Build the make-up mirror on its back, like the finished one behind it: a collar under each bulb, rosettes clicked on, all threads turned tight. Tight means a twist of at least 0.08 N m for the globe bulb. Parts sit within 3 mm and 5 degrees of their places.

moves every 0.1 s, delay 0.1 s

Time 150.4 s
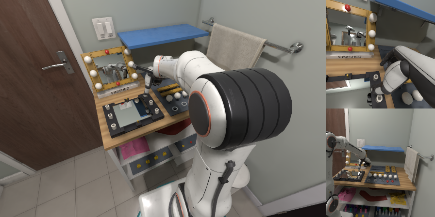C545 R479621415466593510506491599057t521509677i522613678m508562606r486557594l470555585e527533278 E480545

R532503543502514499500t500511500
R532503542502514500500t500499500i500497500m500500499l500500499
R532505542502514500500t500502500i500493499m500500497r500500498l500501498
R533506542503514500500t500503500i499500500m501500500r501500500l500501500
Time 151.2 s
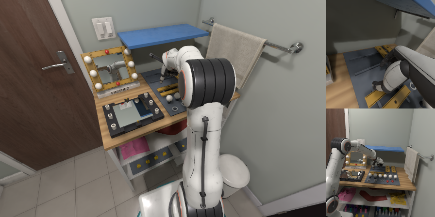C545 R509626456472592527547489588042t522522677i522609678m509562605r486557594l470556585e525543309 E480545

R532508541504516500500
R530507540505517501500
R529505540505518502500
R525504536505518503500
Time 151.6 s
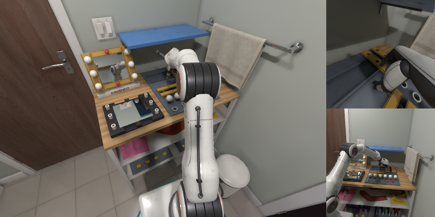C545 R521630472477591536564487576042t522522677i522610678m509562605r486557594l470556585e525550320 E480545

R520502531504518504500
R513500524503518506500
R507500516502516507500
R502500510502512506500
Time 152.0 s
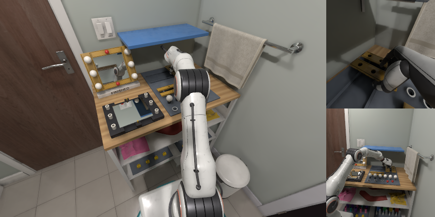C545 R529630485479587545584492554042t522522677i522610678m509562605r486557594l470556585e524563333 E480545

R500501507501509505500
R499501505501507504500
R499501503500504503500
R499500501500502501500
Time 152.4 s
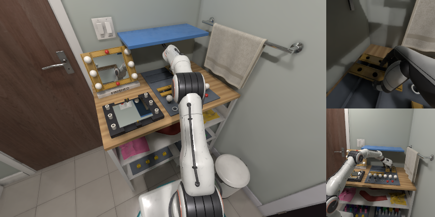C545 R529631488479585548589497545042t522522677i522610678m509562605r486557594l470556585e524567336 E480545

hold
R500499499
hold
R500499499500500501500
hold
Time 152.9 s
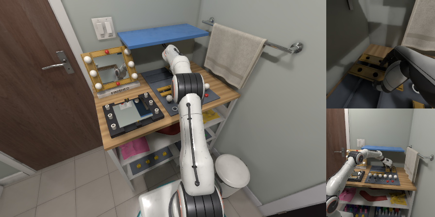C545 R529631489479585548590497544042t522522677i522610678m509562605r486557594l470556585e523567337 E480545

hold
R497504501
R494509503
R494511504
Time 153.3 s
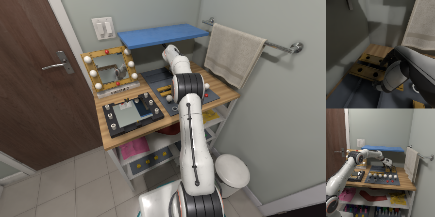C545 R528632489478585548590498544042t522522677i522610678m509562605r486557594l470556585e523568337 E480545

R496508504
R498506503
R499506502
R500503501
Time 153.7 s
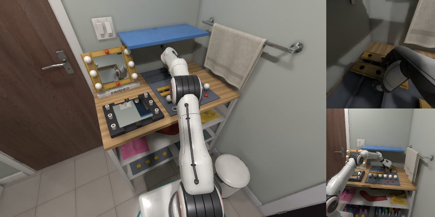C545 R526636491478585548590498544042t522522677i522610678m509562605r486557594l470556585e522571339 E480545

R500499500
hold
Rt500504500i500498500
Rt500506500i500496500
